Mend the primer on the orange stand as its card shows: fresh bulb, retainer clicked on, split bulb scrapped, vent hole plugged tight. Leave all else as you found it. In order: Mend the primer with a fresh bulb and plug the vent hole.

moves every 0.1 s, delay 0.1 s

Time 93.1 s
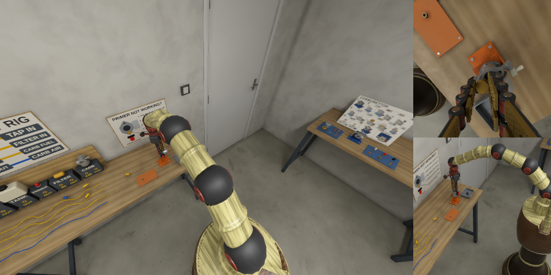C545 R422708417500600499510501599020e479590344

R502497501501545500500
R502497501501538500500
R501497502500529500500
R502497502500517500500
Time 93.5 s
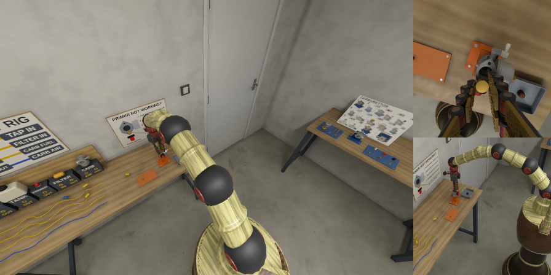C545 R422708417501600499559501581020e479590344

hold
R502497501
hold
R502497501501501500514
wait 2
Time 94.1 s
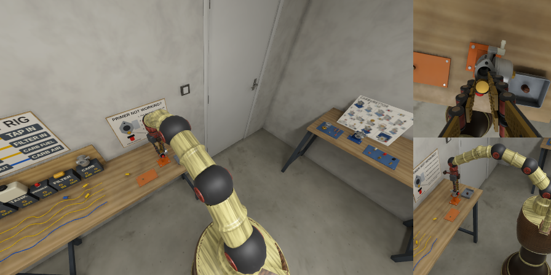C545 R422708417501600499563501578020e479590344

hold
hold
hold
hold
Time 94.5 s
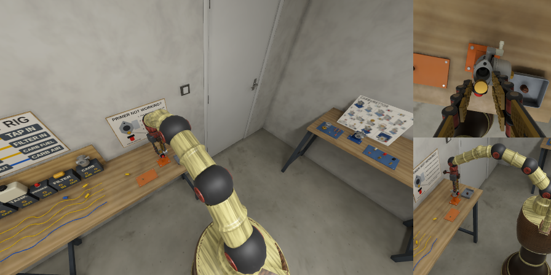C545 R422708417501600499564500577034e479590343

R501495499
R502489499500500500526
R502478499
R502469499
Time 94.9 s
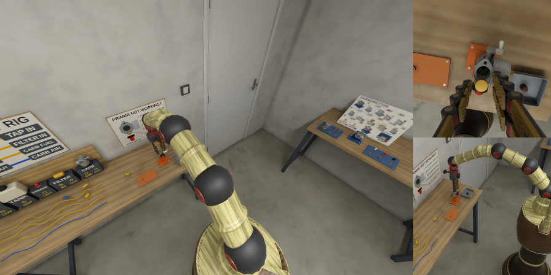C545 R422705417501600499564500577034e480588342

R501463500
R502463499
R502468499
R502474500
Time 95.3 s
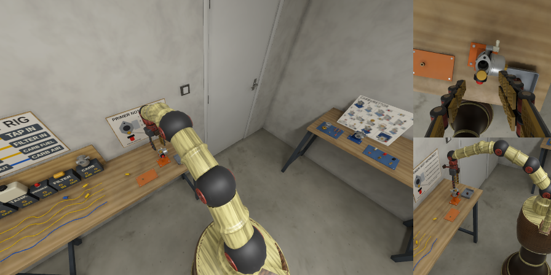C545 R422692417501600500564500577058e482583340

R502484500
hold
hold
hold
